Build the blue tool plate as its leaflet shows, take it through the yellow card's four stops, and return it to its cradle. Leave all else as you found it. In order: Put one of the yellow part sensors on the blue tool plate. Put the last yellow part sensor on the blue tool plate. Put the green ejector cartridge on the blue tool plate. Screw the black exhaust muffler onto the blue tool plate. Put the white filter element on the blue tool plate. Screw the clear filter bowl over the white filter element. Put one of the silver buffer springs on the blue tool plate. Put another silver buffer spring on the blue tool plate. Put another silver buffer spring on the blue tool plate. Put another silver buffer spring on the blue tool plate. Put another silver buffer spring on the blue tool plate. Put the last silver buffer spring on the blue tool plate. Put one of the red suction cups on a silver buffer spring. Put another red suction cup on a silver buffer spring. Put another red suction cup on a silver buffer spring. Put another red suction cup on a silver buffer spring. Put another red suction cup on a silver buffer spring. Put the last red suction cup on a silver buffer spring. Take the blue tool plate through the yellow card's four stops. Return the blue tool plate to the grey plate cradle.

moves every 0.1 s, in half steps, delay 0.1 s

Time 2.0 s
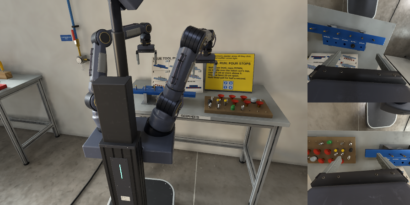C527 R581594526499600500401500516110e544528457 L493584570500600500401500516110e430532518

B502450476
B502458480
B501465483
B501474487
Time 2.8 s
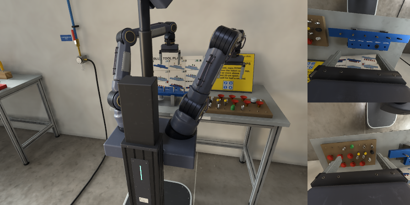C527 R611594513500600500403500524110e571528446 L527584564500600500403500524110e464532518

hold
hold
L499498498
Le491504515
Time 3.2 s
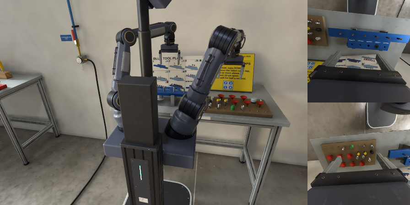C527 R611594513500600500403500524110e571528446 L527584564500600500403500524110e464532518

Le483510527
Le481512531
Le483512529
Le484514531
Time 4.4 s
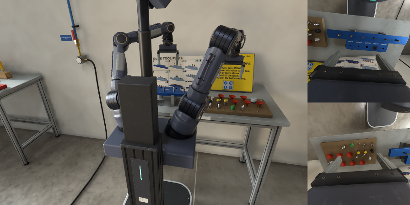C527 R613595516500600500403500524110e573528448 L523584563499600497403500523110e454539533

R547520580 L397498465483496501500
R551522585 L392498462483496501500
R553522588 L388498460483496501500
R552522586 L389498462484496503500
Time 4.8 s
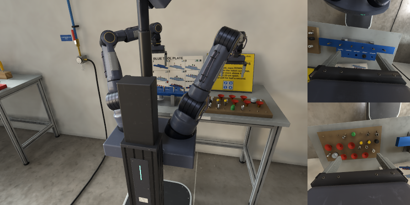C527 R623599533499600499403499524110e582531464 L502584556500599485402503520110e438535526

R548520582 L389496462484496503500
R540516565 L392496462483496501500
R529510546 L389496462483496501500
R517506527 L386498461481496502500
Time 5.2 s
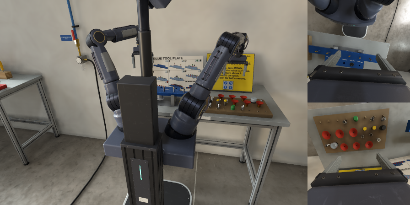C527 R633603549499600499403499524110e591539482 L479584548500597474402504517110e425532510

R507500512 L389498462484496503500
L388498460484496503500
R499498498 L390496460483496501500
L387496463481496502500
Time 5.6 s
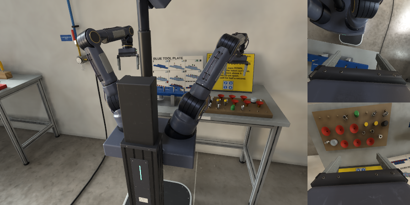C527 R635604552500600500403500524110e592541486 L457584541500593463401505513110e422529494

L401496467484496503500
L431498476
L457498486494498502500
L468498490e511498494
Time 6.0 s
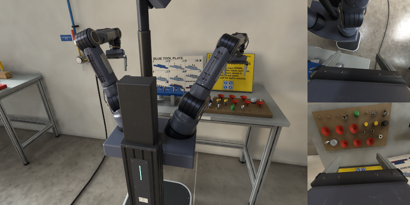C527 R635604552500600500403500524110e592541486 L440583535500589455401505510110e423528485

L470498491496500501500e519494495
L470498488496500501500e528492493
L473498489496498501500e533490496
L473500489e536492497
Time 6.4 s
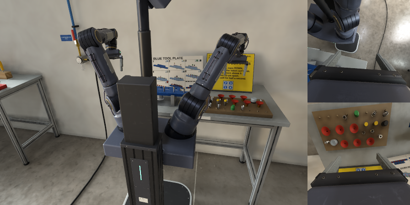C527 R635604552500600500403500524110e592541486 L434583533500588452401505510110e426527484

L467500488496498501500e541490500
L449498482493498501500e549490506
L433498475490498500500e551492512
L419498468488498502500e541494518
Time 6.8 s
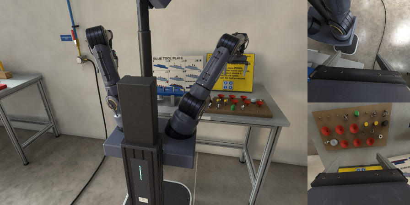C527 R635604552500600500403500524110e592541486 L426583531500586448400505508110e435525484

L408496459486496501500e523498522
L400496450486496501500e505500522
L400496440484496503500e490502516
L400496431484496503500e483502511
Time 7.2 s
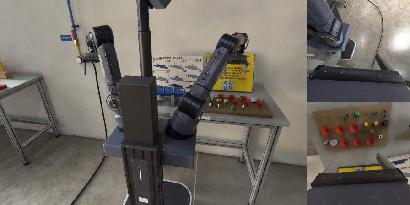C527 R635604552500600500403500524110e592542486 L407582522502580440400506505110e441524488

L407494424483496501500e484502508
L416494419484496503500e489502509
L422494411484496503500e495502507
L429494403484496503500e501500507
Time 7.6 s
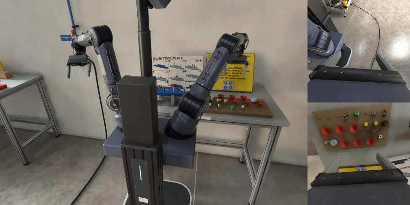C527 R635604552500600500403500524110e592541486 L389581507503573432400505501110e438525490

L440492397483496501500
L449492392481496502500
L458492388483496504500
L466490386484496503500
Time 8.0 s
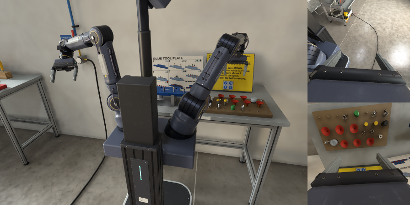C527 R635604552500600500403500524110e592541486 L377580486505564423400504497110e439525491

L473490385484496503500
L479490383483496501500e510500512
L485492383483498501500
L489492391484498503500
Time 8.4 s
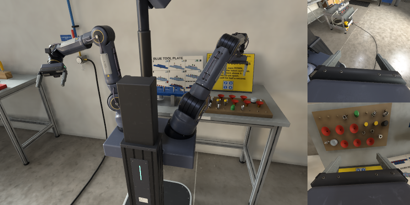C527 R635604552500600500403500524110e592542486 L372577462507555417400503494110e441525493

L491492407484496503500
L493494428484496503500
L494496451483496501500
L496496473486498501500
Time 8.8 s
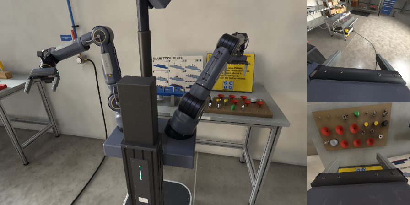C527 R635604552500600500403500524110e592542486 L370576445509545411400501491110e439525494

hold
hold
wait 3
R499496496 L499500496
L498500494
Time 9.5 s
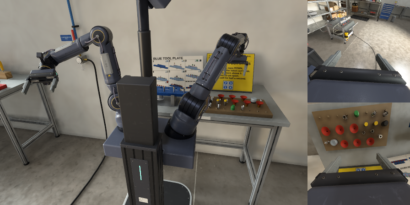C527 R635604552500600500403500524110e592542486 L370575443509541409401500490110e438525494

hold
hold
hold
R490512488500500500460
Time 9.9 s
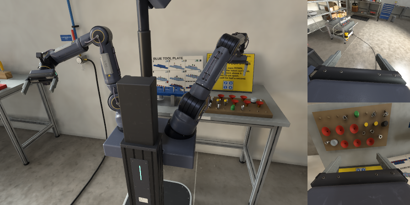C527 R635604551500600500403500524110e592541486 L370575443509541409401500490110e438525494

R481526474500500500460
R470542457500500500460
R463550448500500500460
R456558443500500500460
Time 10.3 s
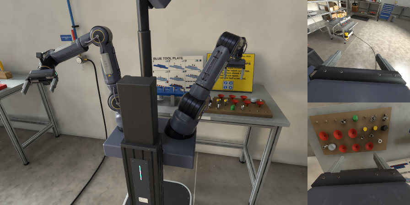C527 R630610546500600500403500524084e591539481 L370575443509541409401500490110e438525494

R457558444500500500460
R457560444500498500466
R460558448
R467552457
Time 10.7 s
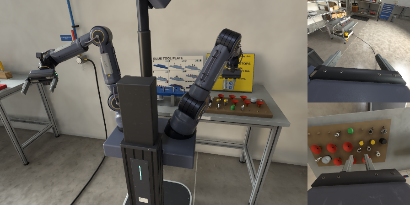C527 R621623534500600500403500524029e587534472 L370576443509541409401500490110e438525494

R478544469
R489534483
R497526493
R500516500
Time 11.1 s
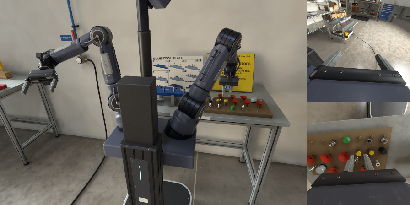C527 R617632529500600500403500523029e586533469 L370576443509541409401500490110e438525494

R500508500
hold
hold
hold
R500510500
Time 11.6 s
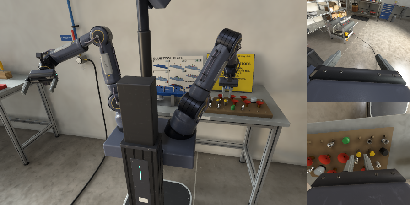C527 R617634529500600500403500524029e586534470 L370576443509541409401500490110e438525494

R500524500
R500538500
R499542498
R499534498
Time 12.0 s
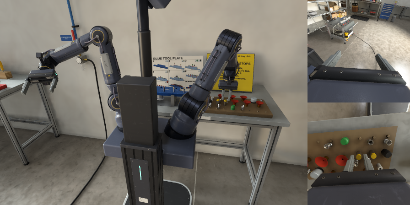C527 R617639529500600499403500523029e588535472 L370576443509541409401500490110e438525494

R499524498
R500512500
hold
hold
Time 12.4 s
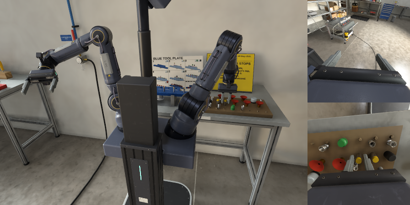C527 R617644529500600500403500523029e589536475 L370576443509541409401500490110e438525494

R499498498500502500471
hold
hold
hold
hold
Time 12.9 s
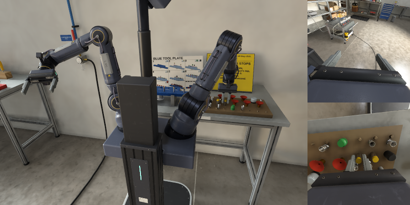C527 R617644529500600500403500524017e589536475 L370576443509541409401500490110e438525494

hold
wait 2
R500480497
R500458497
R500434500
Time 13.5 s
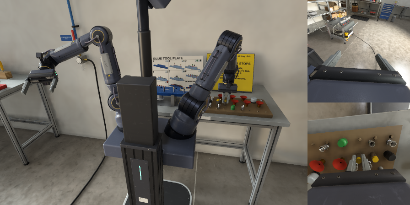C527 R617643529500600499403500524016e589536474 L370575443509541409401500490110e438525494

R496424501
R476432509
R453444518
R429458527
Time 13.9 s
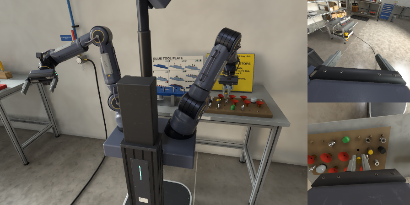C527 R615629530500600500403500524016e585533468 L370575443509541409401500490110e438525494

R410462532
R400466535
R399466538
R403468535
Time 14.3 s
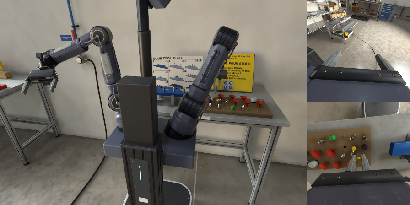C527 R598621536500600500403500524016e581531467 L370576443509541409400500490110e438525494

R401468537 L502500499
R401468537
R404468537
R401470537
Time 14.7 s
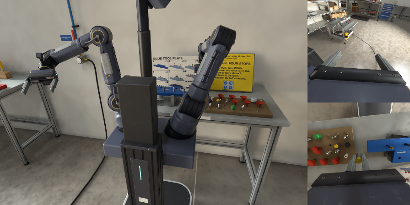C527 R578614544500600499403501524016e579531471 L370576443509541409401500490110e438525494

R399476538
R399486538
R399494538
R397498538e478512562
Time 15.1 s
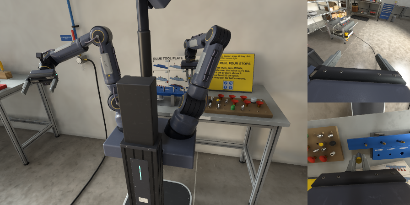C527 R557609553500600499403501524016e576531480 L370576443509541409400500490110e438525494

R398500536
R398500536
R398498536
R397498538
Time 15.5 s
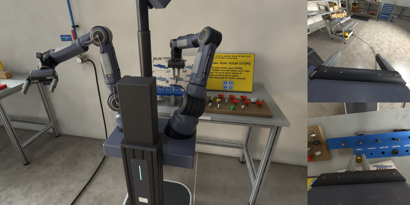C527 R535609561500600499403501524016e570534493 L370576443509541409401500490110e438525494

R401500537
R399500538
R398500536
R398498536
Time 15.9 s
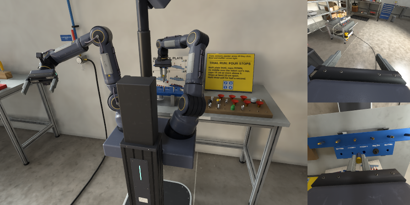C527 R514609569500600499403501524016e558538506 L370576443509541409400500490110e438525494

R398500536 L500500497500498500500
R401502537
R407508534
R438528522
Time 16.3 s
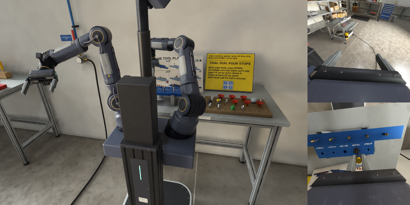C527 R492609577500600499403501524016e541546517 L369576443510541409401500489110e437525494

R472546507
R494544499 L505498496
R502530499
R502516499
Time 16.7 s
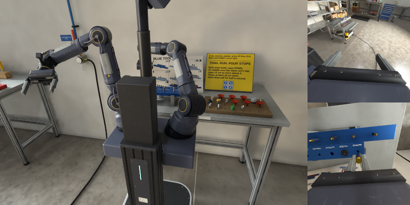C527 R484617581500600499403500524016e534552521 L370576443510541409401500489110e438525494

R502508499
hold
hold
hold
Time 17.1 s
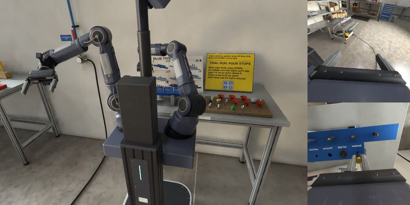C527 R484620581500600499403500524016e534552522 L370576443510541409401500489110e438525494

hold
hold
R505498496e508502504
hold
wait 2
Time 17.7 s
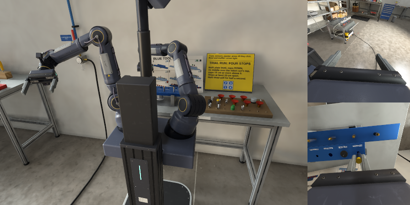C527 R484620581500600499403500524016e535553522 L370576443510541409401500489110e438525494

R505504496
R509510495
R507516497
R503520497
R502522499
